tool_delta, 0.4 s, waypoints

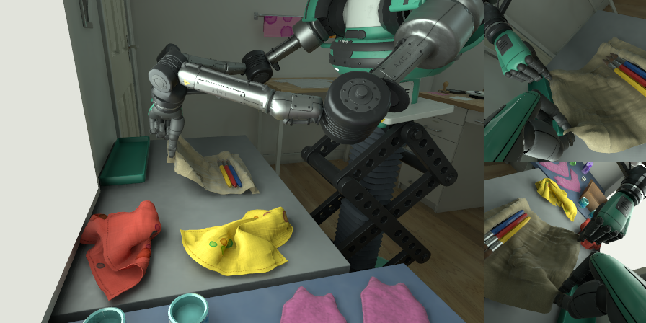R -200 256 821, -12 99 -2, 23 1 -97, 0, tips 15 40 125, 16 53 126, 6 45 62, -10 43 56, -22 42 51. L -163 258 663, -12 99 -3, 22 -1 -98, 0, tips 15 -40 123, 17 -55 124, 6 -44 63, -10 -43 56, -22 -42 51. Base. Camera 1089, 1 39 92, 100 -2 0

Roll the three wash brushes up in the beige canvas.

R488499527499497500500t501517494i503483493m500500501r500500501l500500500 L489499527500497500500t501490497i502511496m500500501r500500500l500500500 B500500500
